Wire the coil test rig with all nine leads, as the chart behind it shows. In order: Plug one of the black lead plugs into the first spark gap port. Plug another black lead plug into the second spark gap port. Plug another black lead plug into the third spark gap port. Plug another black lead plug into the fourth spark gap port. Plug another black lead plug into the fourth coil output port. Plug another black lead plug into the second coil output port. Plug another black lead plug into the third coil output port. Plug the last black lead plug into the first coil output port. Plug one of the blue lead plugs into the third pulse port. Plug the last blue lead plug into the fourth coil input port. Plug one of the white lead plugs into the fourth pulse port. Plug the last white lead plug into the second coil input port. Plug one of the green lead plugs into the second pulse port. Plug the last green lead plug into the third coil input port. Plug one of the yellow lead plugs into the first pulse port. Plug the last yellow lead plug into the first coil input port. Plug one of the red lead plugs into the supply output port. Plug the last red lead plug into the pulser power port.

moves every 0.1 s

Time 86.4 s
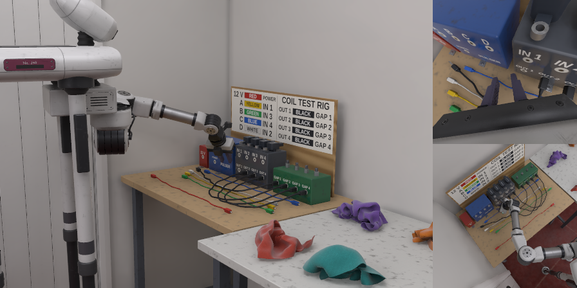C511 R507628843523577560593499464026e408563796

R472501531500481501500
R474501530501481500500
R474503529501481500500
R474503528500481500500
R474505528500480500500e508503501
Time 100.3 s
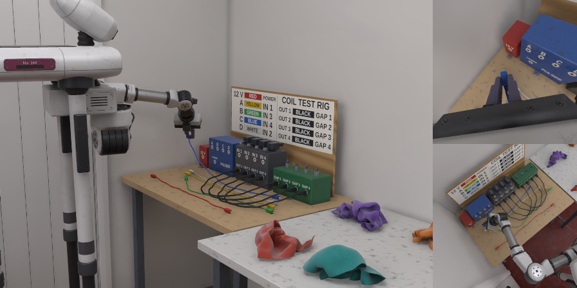C511 R468604864509576565599501485013e383552787

R476451499499512500500e469497485
R476451500500512500500
R476450500500511500500
R476450500500511500500
R476450500499512500500
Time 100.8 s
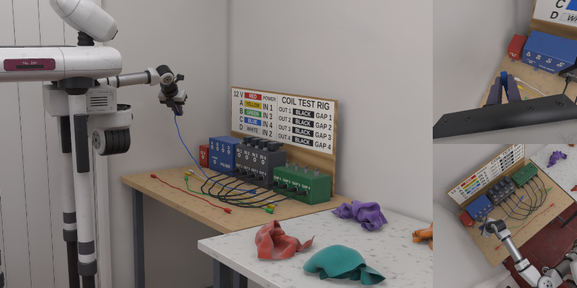C511 R456578864522576561594501465013e369548779

R476451500500512500500
R477450500500512500500
R477451499500512500500
R476450499500512500500e498496497
R476450499500511500500e502503503
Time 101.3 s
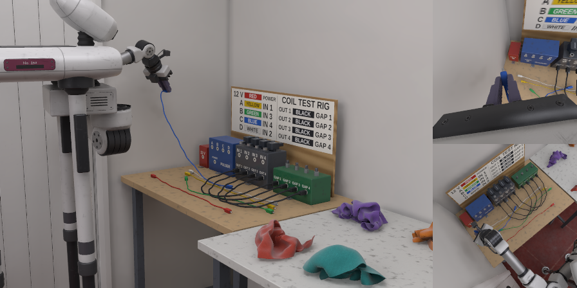C511 R444553863534576555584501446013e364545774

R476451499500511500500e506500504
R477452498500512500500e509493503
R477452497500511501500e513492504
R481459496500510501500e515493506
R485471497500507500500e513495506
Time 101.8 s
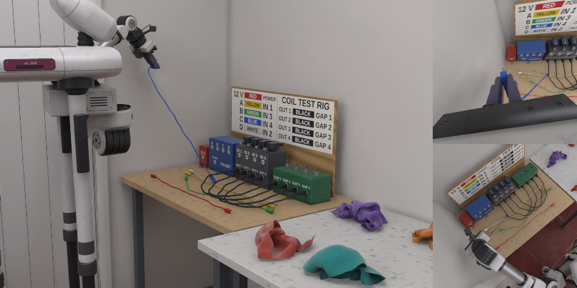C511 R432529861544576547572502430013e369543777

R492485499500504500500e508497503
R497495500
hold
hold
R500500500
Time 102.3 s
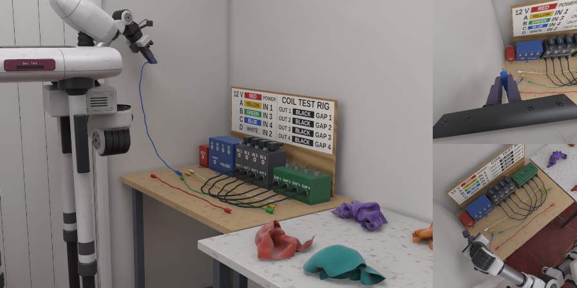C511 R430525861546576546569502428013e371542777

hold
hold
hold
hold
hold
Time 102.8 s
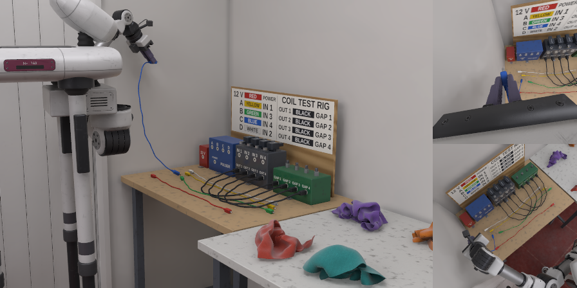C511 R430525861546576546569502428013e371542777

hold
hold
R507511499
R516523499500501500500
R525537499500502500500
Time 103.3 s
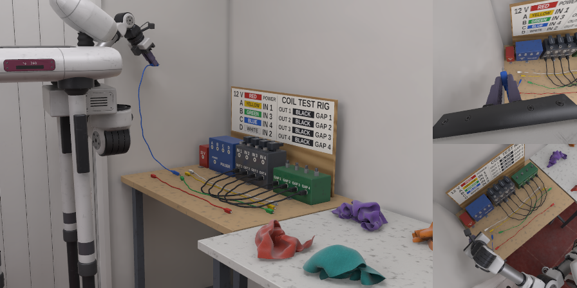C511 R433529861546576546569502428013e370545778

R530544498500503500500
R533548497
R533549497499502499500
R533549497499503499500
R533549497500503500500
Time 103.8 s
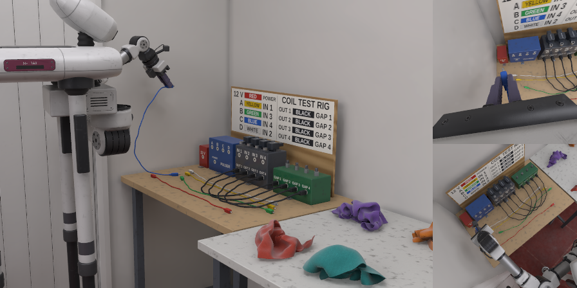C511 R449553860548576543566501425013e368559782

R534548497500503500500
R534548497500503500500
R533549497
R533549497500502500500
R533549497500503500500
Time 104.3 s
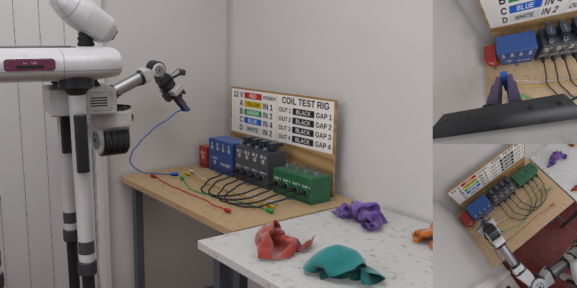C511 R466578859549576541563501422013e371571787

R533549498500503500500
R533549498500502499500
R533548497500502499500
R533548497500503500500
R532548498500503500500
